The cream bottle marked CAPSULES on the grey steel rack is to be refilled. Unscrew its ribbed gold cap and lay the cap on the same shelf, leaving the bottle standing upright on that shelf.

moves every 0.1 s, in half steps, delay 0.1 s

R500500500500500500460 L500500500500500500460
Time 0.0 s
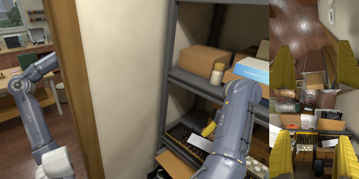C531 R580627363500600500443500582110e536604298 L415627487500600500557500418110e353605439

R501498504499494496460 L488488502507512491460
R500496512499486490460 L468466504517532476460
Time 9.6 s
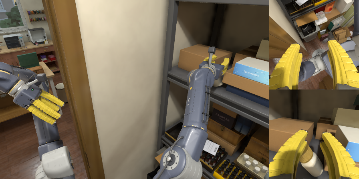C531 R603576450565496576576500435036e533617334 L422604385567574509523491403069e366607450

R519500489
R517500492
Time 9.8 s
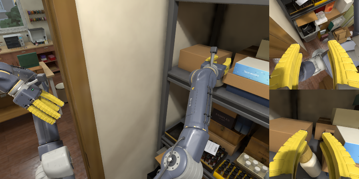C531 R605575448565496576576500435036e534617334 L421604385567574509523491403069e366607450

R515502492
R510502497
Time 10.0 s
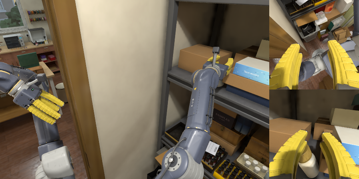C531 R607575447565496576576500435036e535618334 L421604385567574509523491403069e366607450

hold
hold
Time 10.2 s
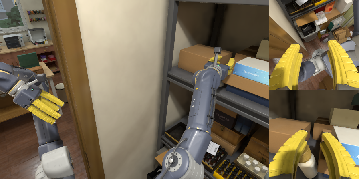C531 R607575447565496576576500435036e535618334 L421604385567574509523491403069e366607450

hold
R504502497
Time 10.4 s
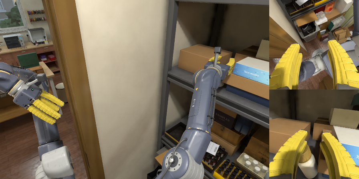C531 R607575447565496576576500435036e535618334 L421604385567574509523491403069e366607450

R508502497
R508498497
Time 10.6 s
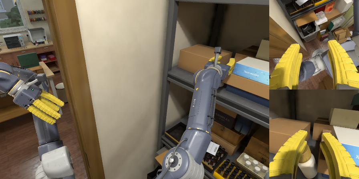C531 R608575447565496576576500435036e535618334 L421604385567574509523491403069e366607450

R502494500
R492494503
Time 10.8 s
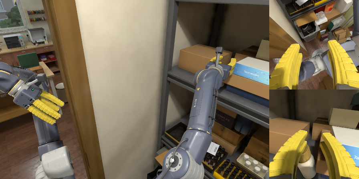C531 R609575447565496576576500435036e535619335 L422604385567574509523491403069e366607450

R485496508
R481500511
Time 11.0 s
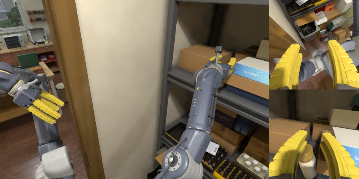C531 R607574447565496576576500435036e534618335 L422604385567574509523491403069e366607450

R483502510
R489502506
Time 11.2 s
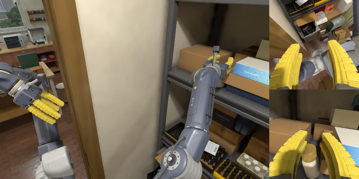C531 R605574449565496576576500435036e534618335 L422604385567574509523491403069e366607450

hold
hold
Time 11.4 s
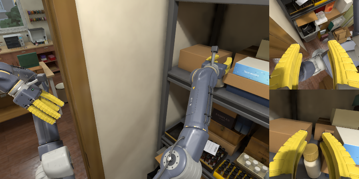C531 R605575449565496576576500435036e534617335 L422604385567574509523491403069e366607450

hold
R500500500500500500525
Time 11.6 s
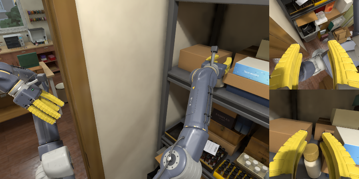C531 R605575449565496576576500435036e534617335 L422604385567574509523491403069e366607450

hold
hold
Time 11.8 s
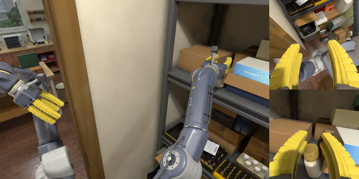C531 R605575449565496576576500435038e534617335 L422604385567574509523491403069e366607450

hold
hold
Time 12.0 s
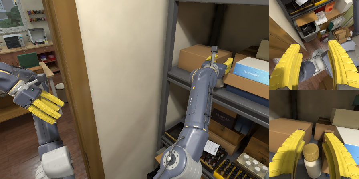C531 R605575449565496576576500435056e534617335 L422604385567574509523491403069e366607450

hold
R498504500497500496500
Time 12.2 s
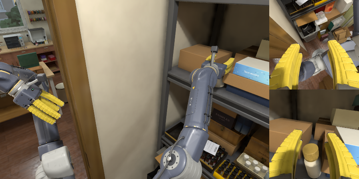C531 R605575449565496576576500435062e534617335 L422604385567574509523491403069e366607450

R496510501493502491500
R494516503488504487500
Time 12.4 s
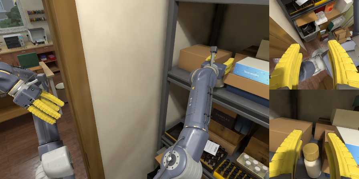C531 R604575449565496576576497435062e534617335 L422604385567574509523491403069e366607450

R491520505484504484500
R491520505484504484500
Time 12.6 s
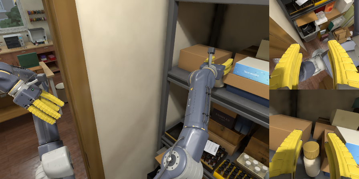C531 R604577449566497575575491434062e534617334 L422604385567574509523491403069e366607450

R494516501488504487500
R496510501493502493500
